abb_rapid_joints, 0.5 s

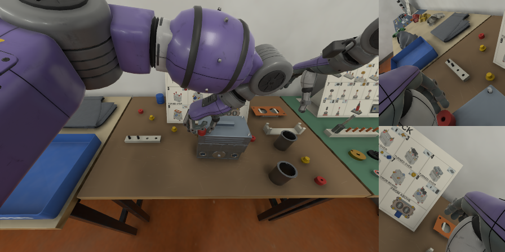R joints 139 73 -94 109 77 -72 39, 536 -318 1044, 0 0 -100, 100 0 0, 96, tips 15 -20 119, 21 113 120, 4 114 121, -12 115 117. L joints 137 -4 -104 86 99 -113 168, 456 -37 977, 3 -1 -100, -14 -99 0, 29, tips 16 -24 125, 24 -69 125, 6 -69 125, -10 -40 66. Torso joints 382. Base. Head 0 45. Camera 183 0 1264, 71 0 -71, 0 -100 0
T_ROB_R: MoveAbsJ [138.6,72.5,-94.5,109.2,77.1,-71.5,39.1], vmax, fine, tool0;
T_ROB_R: g_MoveTo 96.0;
T_ROB_R: Set_thumb [14.9,-19.8,119.1];
T_ROB_R: Set_index [20.8,113.0,120.0];
T_ROB_R: Set_middle [4.0,113.7,121.2];
T_ROB_R: Set_ring [-12.2,114.6,117.4];
T_ROB_L: MoveAbsJ [137.0,-4.1,-103.9,85.9,99.0,-112.5,167.5], vmax, fine, tool0;
T_ROB_L: g_MoveTo 29.4;
T_ROB_L: Set_thumb [15.6,-24.2,124.6];
T_ROB_L: Set_index [24.0,-68.6,125.1];
T_ROB_L: Set_middle [6.0,-68.6,125.4];
T_ROB_L: Set_ring [-10.1,-40.3,65.9];
Set_torso [381.9];
Set_base [0.0,0.0,0.0];
Set_head [0.0,45.0];

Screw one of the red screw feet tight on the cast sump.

T_ROB_R: Set_thumb [15.0,-19.1,119.0];
T_ROB_R: Set_index [21.0,113.0,119.4];
T_ROB_R: Set_middle [4.0,112.8,121.4];
T_ROB_R: Set_ring [-12.3,114.6,117.4];
T_ROB_L: MoveAbsJ [137.3,-3.6,-103.9,87.9,97.5,-111.8,165.5], vmax, fine, tool0;
T_ROB_L: g_MoveTo 21.0;
T_ROB_L: Set_thumb [15.1,-30.1,124.6];
T_ROB_L: Set_index [24.0,-64.6,125.1];
T_ROB_L: Set_middle [6.0,-63.6,125.4];
T_ROB_L: Set_ring [-10.1,-40.3,65.3];
Set_head [0.0,44.9];
